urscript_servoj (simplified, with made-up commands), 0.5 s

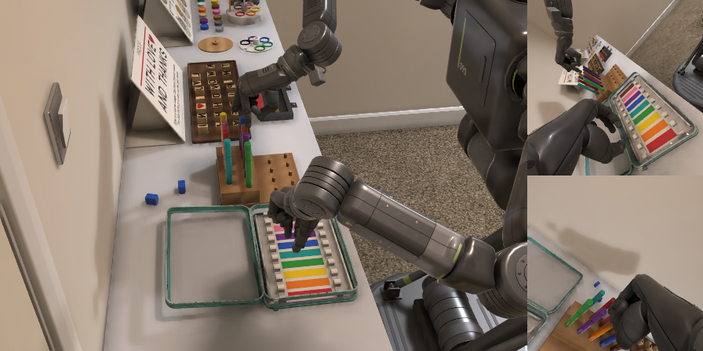R joints 110 26 -114 112 -138 69 -79, 529 -47 185, 26 1 -97, 96 5 26, 0, tips 21 44 80, 18 45 124, 6 44 75, -10 40 67, -22 39 60. L joints 44 52 -29 99 91 -84 -61, 464 263 133, 17 1 -98, -4 100 0, 20, tips 15 -29 125, 24 -64 125, 6 -64 125, -10 -41 66, -21 -39 60. Torso joints 277. Base. Camera 573 1014 851, -6 -79 -61, -100 8 -1
right: servoj([1.9115, 0.4476, -1.9971, 1.9629, -2.4131, 1.2024, -1.3777])
right: rq_move(255)
right: set_thumb([0.021, 0.044, 0.080])
right: set_index([0.018, 0.045, 0.124])
right: set_middle([0.006, 0.044, 0.075])
right: set_ring([-0.010, 0.040, 0.067])
right: set_little([-0.022, 0.039, 0.060])
left: servoj([0.7682, 0.9148, -0.5046, 1.7306, 1.5941, -1.4635, -1.0600])
left: rq_move(203)
left: set_thumb([0.015, -0.029, 0.125])
left: set_index([0.024, -0.064, 0.125])
left: set_middle([0.006, -0.064, 0.125])
left: set_ring([-0.010, -0.041, 0.066])
left: set_little([-0.021, -0.039, 0.060])
set_torso([0.277])
set_base([0.000, 0.000, 0.0000])

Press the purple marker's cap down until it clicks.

right: servoj([1.8492, 0.4152, -2.0218, 1.9361, -2.4817, 1.2017, -1.3320])
right: set_thumb([0.021, 0.045, 0.080])
right: set_index([0.017, 0.048, 0.125])
right: set_middle([0.006, 0.044, 0.074])
left: servoj([0.7700, 0.9130, -0.5056, 1.7273, 1.5937, -1.4645, -1.0611])
left: rq_move(204)
left: set_middle([0.006, -0.063, 0.125])
left: set_ring([-0.010, -0.040, 0.066])
left: set_little([-0.021, -0.039, 0.059])
set_base([0.000, 0.000, -0.0001])
